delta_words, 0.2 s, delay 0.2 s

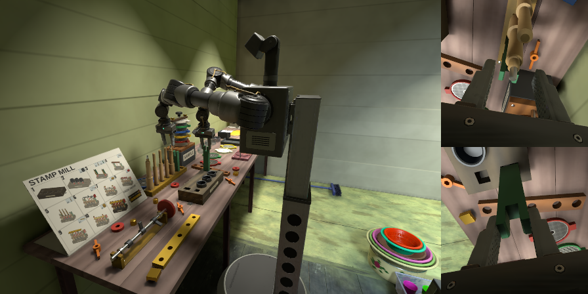R -83 377 1232, 7 98 20, -94 0 34, 33. L -308 354 1235, 7 98 19, -94 0 34, 45. Base. Camera 591, 0 29 96, 100 -1 0

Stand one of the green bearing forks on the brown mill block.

R left 1 down 31 tipaway 0 close 12 L right 3 down 46 away 9 tipaway 0 B500500500
